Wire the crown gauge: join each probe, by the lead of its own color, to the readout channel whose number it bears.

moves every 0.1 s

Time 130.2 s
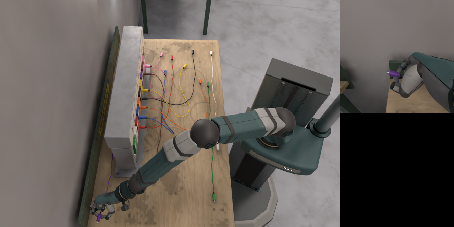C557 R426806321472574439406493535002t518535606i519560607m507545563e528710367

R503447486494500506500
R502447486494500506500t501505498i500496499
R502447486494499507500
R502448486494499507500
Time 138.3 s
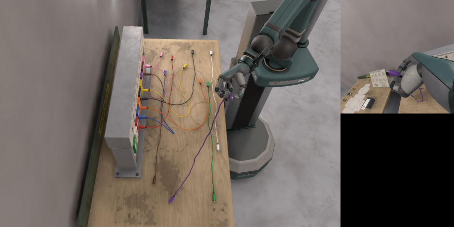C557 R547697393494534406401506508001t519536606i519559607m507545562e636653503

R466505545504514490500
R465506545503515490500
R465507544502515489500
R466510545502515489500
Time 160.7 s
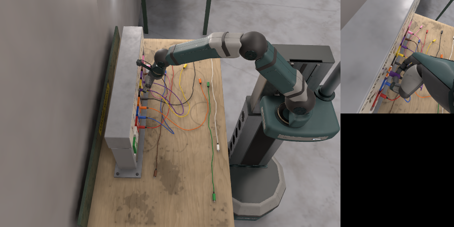C557 R469771455458575449507559581002t518534606i519557608m507545562e570679436

R497500500
R497500500t501506498i501493496m500500501
Rt502507497i502492495
Rt502508497i502491495
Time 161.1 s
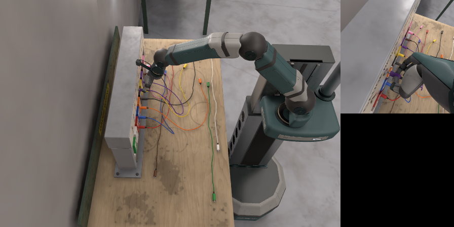C557 R468771455458575449507559581002t518534606i518557608m507545562e570680436

Rt502509496i502490494
R498500500t502512494i502487492
R495499500499500498500t503519489i504481487
R493497500499500496500t503521487i504480486
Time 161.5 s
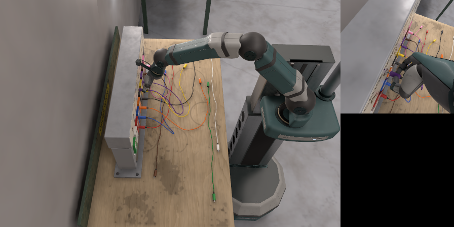C557 R468771455458575449507559581002t518534606i519557608m507545563e569680436

R491497500499500497500t504522487
R490498500
R490498499500500500500i505479486
R490497499t504521487
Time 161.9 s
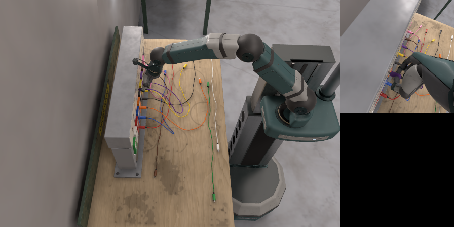C557 R467770455461576448510559580001t516535606i518557608m507545563e567683437

R490499499
R490500499
R490499500
R490499501
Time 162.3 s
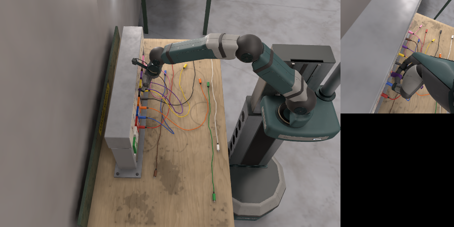C557 R466770455460576448510560580001t514536605i518557608m507545563e567683437

R490499500
R491498499
hold
hold
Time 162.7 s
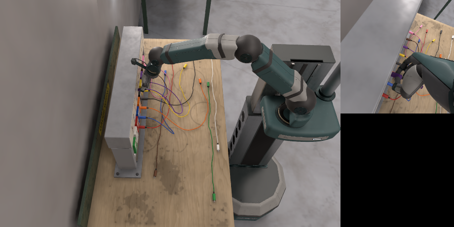C557 R465770455460576448510560580000t513536605i518558609m507545563e567684437

R494499499501501507500t507521486i506477483
R495499499502502512500
R494498499502502509500t507522486
R491497499501500504500
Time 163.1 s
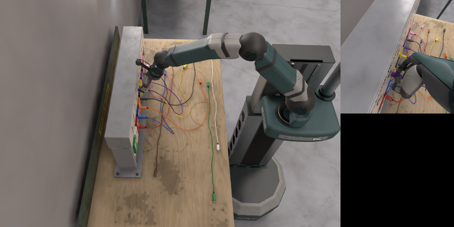C557 R465770455451572451506559580000t514536605i518558609m507545563e570680436

R490496499
R489496499
R488496499
R488497499
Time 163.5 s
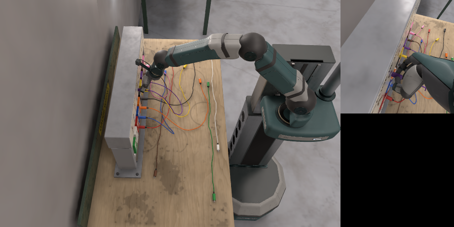C557 R465770455451572451506559580000t513536605i518558609m507545563e569681436

R488497501
R488497501
R487496501
hold
hold
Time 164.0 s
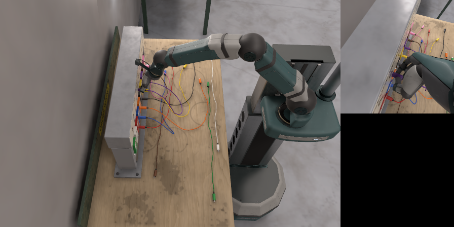C557 R464770455451572451506559580000t512536605i518558609m507545563e569681436

hold
R496498500500500501500
R502499500500500500500
R503500500
